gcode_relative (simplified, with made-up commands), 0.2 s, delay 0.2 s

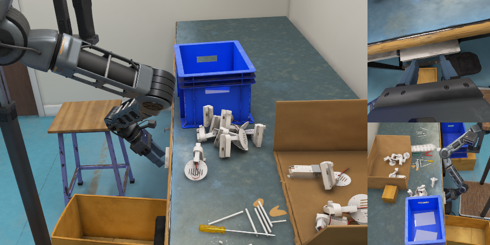R 556 393 38, 62 10 -78, 15 -99 0, 54. Camera 867 -854 881, -15 87 -48, 99 14 -5

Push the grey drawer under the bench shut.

G91 G1 X3.0 Y0.4 Z1.0 A0.0 B0.0 C0.0 S54.5
